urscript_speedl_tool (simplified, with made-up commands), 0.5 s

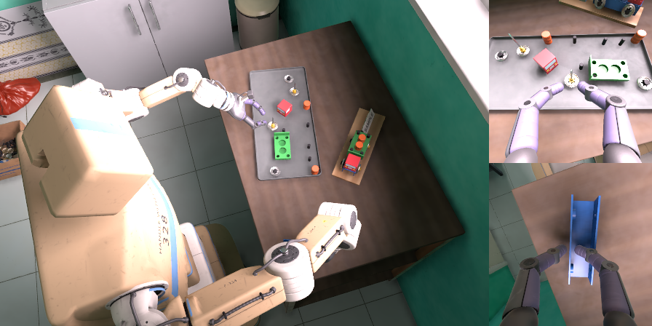R 117 1225 287, -27 96 1, 7 1 100, 11, tips 0 -14 146, 0 14 147. L -18 1185 737, 69 72 6, 9 0 -100, 22, tips 0 19 146, 0 -19 146. Base. Camera 1257, -6 90 43, 100 6 0

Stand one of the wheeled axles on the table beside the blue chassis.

right: speedl(in_tool([0.001, 0.000, 0.005, 0.00, 0.00, 0.00]), a=5)
right: rq_move(255)
right: set_thumb([0.000, 0.012, -0.002])
right: set_index([0.000, -0.015, -0.002])
left: speedl(in_tool([0.000, 0.000, 0.000, 0.00, 0.00, 0.00]), a=5)
left: rq_move(210)
left: set_thumb([0.000, 0.000, 0.000])
left: set_index([0.000, 0.000, 0.000])
set_base([0.000, 0.000, 0.000])
